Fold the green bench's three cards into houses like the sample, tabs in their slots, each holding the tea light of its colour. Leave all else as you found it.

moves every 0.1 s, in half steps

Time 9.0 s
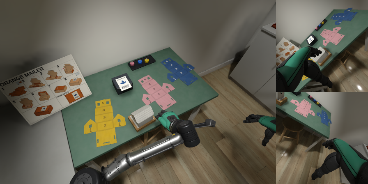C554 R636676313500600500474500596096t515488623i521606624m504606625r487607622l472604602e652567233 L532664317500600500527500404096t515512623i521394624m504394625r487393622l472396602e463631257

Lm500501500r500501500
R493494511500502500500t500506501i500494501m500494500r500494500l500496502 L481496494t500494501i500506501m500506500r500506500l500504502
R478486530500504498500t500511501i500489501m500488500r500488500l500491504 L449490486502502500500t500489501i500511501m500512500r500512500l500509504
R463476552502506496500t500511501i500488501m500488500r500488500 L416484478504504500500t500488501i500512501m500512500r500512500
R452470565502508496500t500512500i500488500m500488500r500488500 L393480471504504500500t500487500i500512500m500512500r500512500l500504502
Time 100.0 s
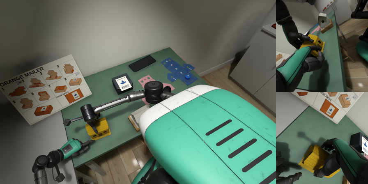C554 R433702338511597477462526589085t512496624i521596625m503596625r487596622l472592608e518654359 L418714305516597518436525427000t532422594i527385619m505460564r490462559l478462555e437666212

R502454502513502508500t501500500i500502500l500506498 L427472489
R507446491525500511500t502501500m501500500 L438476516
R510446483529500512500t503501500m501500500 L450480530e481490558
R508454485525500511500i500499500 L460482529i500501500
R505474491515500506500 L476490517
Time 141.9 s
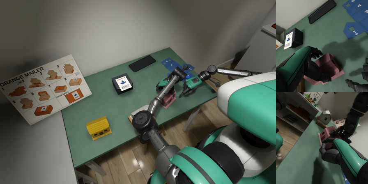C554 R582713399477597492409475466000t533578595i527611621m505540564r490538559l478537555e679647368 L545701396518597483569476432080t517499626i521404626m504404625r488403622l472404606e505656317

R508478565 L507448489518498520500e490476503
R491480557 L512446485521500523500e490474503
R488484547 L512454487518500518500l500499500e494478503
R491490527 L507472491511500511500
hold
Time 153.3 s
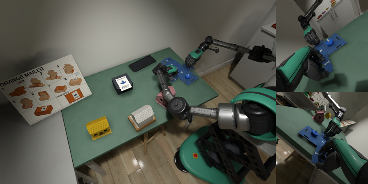C554 R605715468479597485422474443033t515521625i521569626m504570625r488570622l472572610e694663439 L562715438520597515422525443036t514482625i521431625m504430625r488430622l473428609e548663340

hold
Rt500504499 Lt499492499
Rt500505499 Lt500491499
R498496500t500506499 L504500500t500490499
R498490500 L504494500t500490499
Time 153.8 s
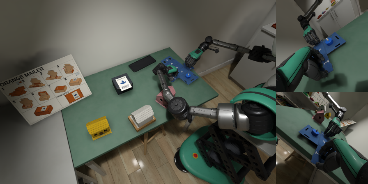C554 R605715468479597485422474443033t515521625i521569626m504570625r488570622l472572610e694663439 L562715438520597515422525443033t514479625i521431625m504430625r488430622l473428609e548663340

R500480500t500507499 L504482500t500490498
R499472496t500508499 L504470502t501491498
R495462493m500499500 L508462503t501491498
R489458491500498500500t500509499 L511458507t501491498m500501500
R483456488t500511498i500501500m499500500 L519456512e491482505
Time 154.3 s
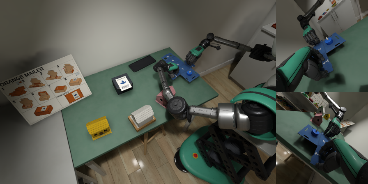C554 R604707468479597485422474443035t514518625i521568625m504567625r488570622l472572610e696661440 L563707439521597515422525442033t514480625i521431625m504433625r488430622l473428609e547661339

R478456483t501513498 L524456515t501488498e493480507
R474462481t501517497m499503501 L528462518t502485497m500497501
R472466478t502521496 L530464518t502480497m500496502
R475476477t502526496i500503501m500504502 L530474516t502475496i500498501m500495502
R478480479t502521498i500500501m501502501r500495500l500495500 L527480513t501480498i500499500m500498501r500504500l500505500
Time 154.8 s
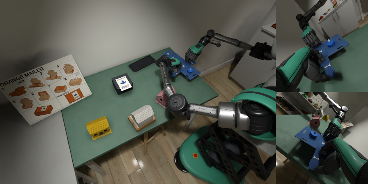C554 R601700466480597485422475443048t514504625i521567625m504567624r488570622l472572610e695659441 L566700441520597515423525442048t514496625i521433625m504434624r488430622l473428609e546658341

R487480488t502527497i500497499m501500500r500493500l500493500 L519480508502502498500t502474497i500503499m500500501r500506500l500507500
R499482496t502536496i500492498m500497500 L508480501t502465495i500507498m500502499
R519498510t502541494i500491497m500496499 L486496486t503458494i500509498m500503500
R534522522 L467520472m500503499
R537546527e510506497 L465546470
